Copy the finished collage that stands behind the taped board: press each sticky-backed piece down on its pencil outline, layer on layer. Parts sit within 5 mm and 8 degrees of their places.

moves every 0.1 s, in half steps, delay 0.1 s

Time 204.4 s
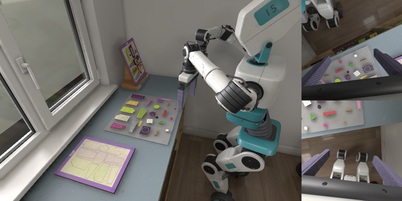C536 R568641499500600500559500581128e620586552 L540639434500600500442500419128e560581362

hold
R500496500 L500496500
R500484500e500484500 L500484500e500484500
R500468500e500468500 L500468500e500468500
R500456500e500458500 L500456500e500458500
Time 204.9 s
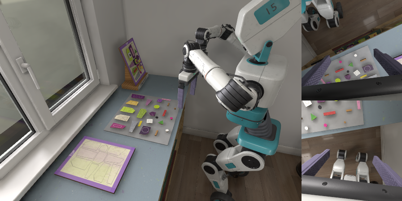C536 R567638499500600500558500581128e620585552 L540636434500600500442500419128e560580362

R500450500e501454498 L500448500e502454501
R500452500e501456498 L500450500e502454501
R500458500e500460500 L500460500e500458500
R500460500e500460500 L500462500e500460500
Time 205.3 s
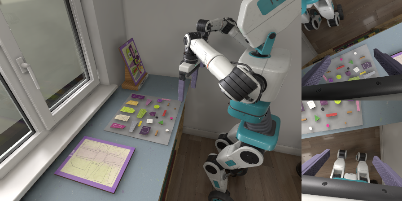C536 R567627499500600500558500581128e620575552 L540625434500600500442500419128e560570362

R500460500e500460500 L500460500e500460500
R500462500e500460500 L500460500e500460500
R500462500e500460500 L500462500e500460500
R500466500e499462502 L500466500e498462499
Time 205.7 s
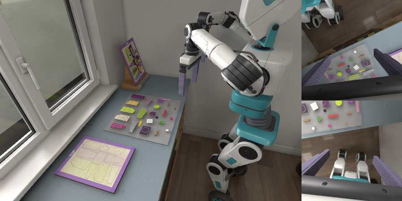C536 R567619499500600500559500581128e620566552 L540617434500600500442500419128e560561362

R500474500e499466504 L500474500e496468499
R500488500 L500488500e498482499
hold
hold
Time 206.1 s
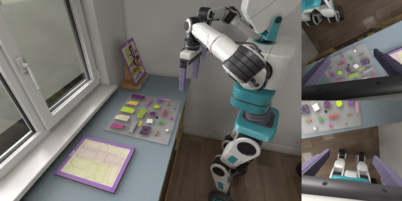C536 R568614499500600500558500581128e620559552 L540612434500600500442500419128e560554362

R500498500
hold
hold
B500500497
B500500492
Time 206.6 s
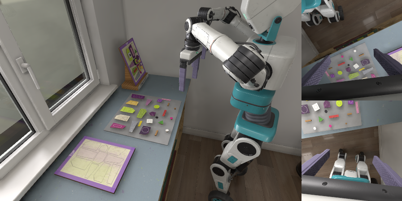C536 R568614499500600500559500581128e620559552 L540612434500600500442500419128e560554362

B500500486
B500500481
B500500475
L499500502 B500500469
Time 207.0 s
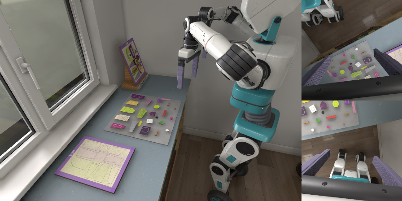C536 R570614503500600500562500578128e624559553 L539612439500600500438500422128e556554365

B500500463
R501500502 B500500458
B500500454
B500500449
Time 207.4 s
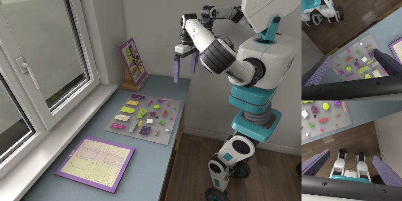C536 R577614513500600500571500570128e635559556 L538612453500600500429500430128e547554377

B500500444
B500500440
B500500436
B500500432
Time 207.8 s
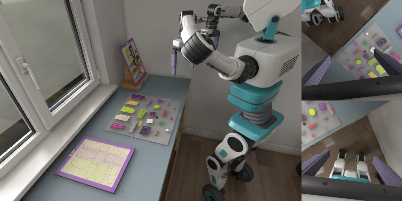C536 R588614525500600500583500556128e653559557 L540612472500600500417500444128e535554395

L501500502 B500500429
B500500426
B500500424
B500500422
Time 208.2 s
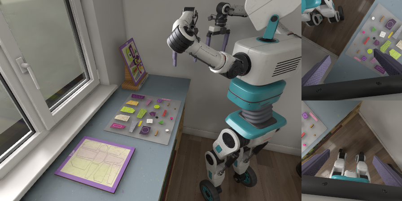C536 R606614536500600500593500536128e675559553 L547612496500600500407500464128e525554422

B500500420
B500500418
B500500417
B500500417
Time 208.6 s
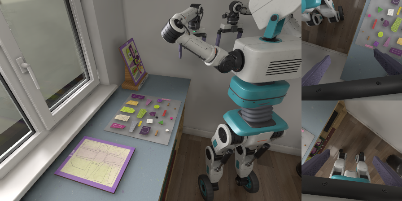C536 R628614544500600500599500512128e699559543 L561612520500600500401500488128e521554453

B500500417
B500500418
B500500419
B500500419
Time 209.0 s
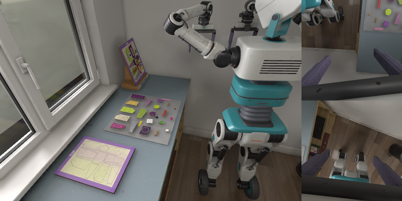C536 R649614547500600500599500489128e721559527 L579612538500600500401500511128e526554486

B500500421
B500500423
B500500425
B500500428
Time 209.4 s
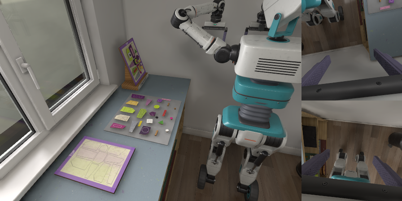C536 R675614543500600500593500462128e737559507 L605612554500600500407500538128e537554515

B500500431
B500500435
B500500439
L498500499 B500500443
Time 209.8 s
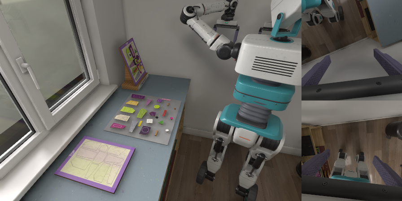C536 R691614536500600500584500445128e746559487 L624612561500600500416500554128e553554538

B500500447
B500500452
B500500457
B500500462
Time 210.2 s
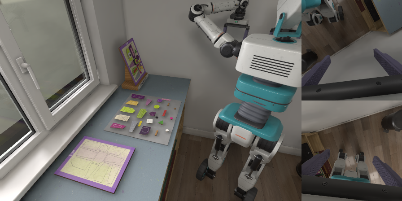C536 R705614527500600500572500431128e750559470 L644612563500600500428500569128e569554552

B500500467
B500500473
B500500479
L498500501 B500500484
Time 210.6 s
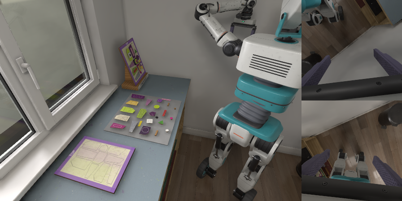C536 R712614521500600500565500424128e752559459 L655612563500600500435500576128e580554560

R498500501 B500500490
hold
B496500501
B488500506
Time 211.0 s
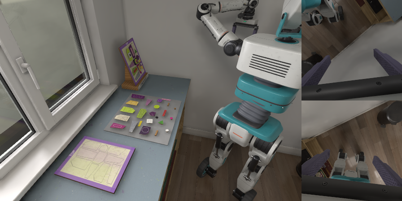C536 R714614520500600500563500423128e751559456 L657612563500600500436500577128e583554563

B478500510
B468500514
L497498497 B460499517
B453499521
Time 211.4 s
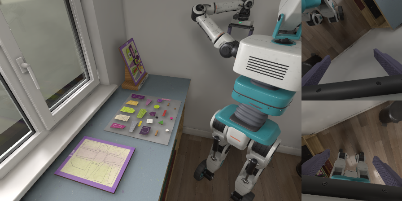C536 R703614515500600500566500425128e744559453 L645612556500600500434500575128e573554555

B447499524
B441499526
L496500499 B437498527
B435498529
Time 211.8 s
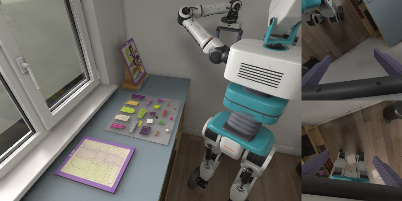C536 R679614503500600500572500430128e727559445 L618612539500600500428500570128e548554534

B434498530
R499500502 B433498530
B434498529
B437498528
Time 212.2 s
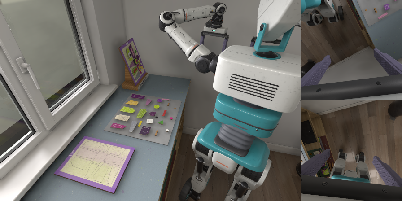C536 R652614485500600500578500437128e705559432 L588612516500600500422500563128e519555504

B442499526
B447499524
L501500502 B453499521
B460499518
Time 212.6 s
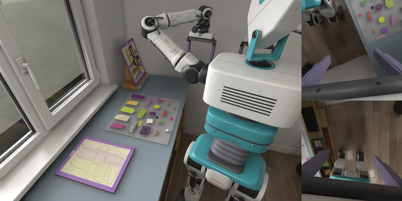C536 R630614468500600500583500444128e687559419 L564612494500600500417500556128e495555475

R504500499 L504500501 B468500514
B477500510
R501502502 B487500506
B496500504
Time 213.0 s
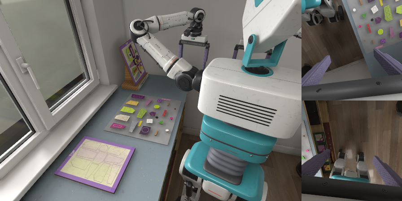C536 R621614459500600500585500447128e677559411 L554612482500600500415500553128e483554459

B505500510
B515500525
B524501541
L497502503 B531502553
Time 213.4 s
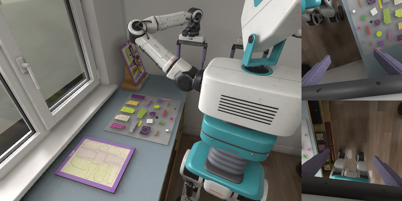C536 R618614464500600501588500452128e677559416 L549611483500600500412500548128e481554456

R499500504 B536502562
R498500501 B538502566
B538502566
B535502562
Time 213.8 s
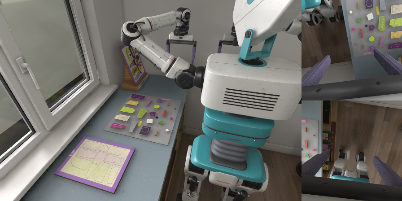C536 R607614485500600500595500469128e674559447 L536612490500600500405500530128e474555450

B530502553
B523501541
B515501526
B506500511
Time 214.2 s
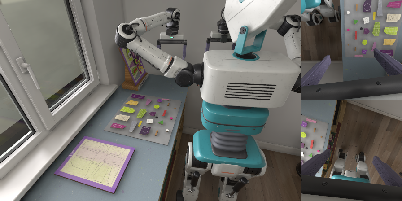C536 R595614499500600500599500484128e667559474 L525612494500600500401500516128e470555444

R502498499 L502498499
hold
hold
hold
